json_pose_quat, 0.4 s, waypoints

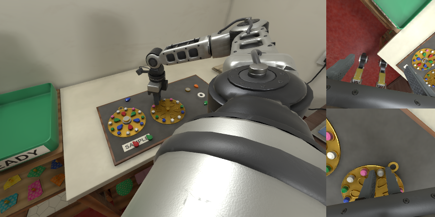R 350 -483 811, 0 0 -100, 26 -97 0, 22. L 462 -12 1089, 0 0 -100, 0 -100 0, 110. Base. Head -60 45. Camera 81 -70 1250, 35 -61 -71, -87 -50 0
{"right": {"position": [0.350, -0.483, 0.811], "rotation": [0.000, 0.991, 0.131, 0.000], "gripper": 0.022}, "left": {"position": [0.462, -0.012, 1.089], "rotation": [0.000, 1.000, 0.000, 0.000], "gripper": 0.110}, "base": [0.000, 0.000, 0.000], "head": [-1.047, 0.787]}

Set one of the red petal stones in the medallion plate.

{"right": {"position": [0.350, -0.483, 0.818], "rotation": [0.002, 0.992, 0.128, -0.001], "gripper": 0.027}, "left": {"position": [0.462, -0.013, 1.089]}, "head": [-1.045, 0.787]}
